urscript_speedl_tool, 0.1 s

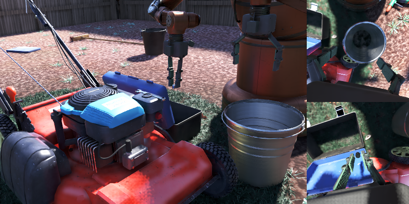R 75 403 1204, -6 100 -6, 70 0 -71, 27. L 349 286 984, 0 100 0, 71 0 -71, 138. Camera 714, -2 38 92, 100 5 0

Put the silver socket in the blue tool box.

speedl(in_tool([0.132, -0.076, 0.186, 0.00, 0.00, 0.00]), a=5) # right
rq_move(255) # right
speedl(in_tool([0.000, 0.000, 0.000, 0.00, 0.00, 0.00]), a=5) # left
rq_move(0) # left
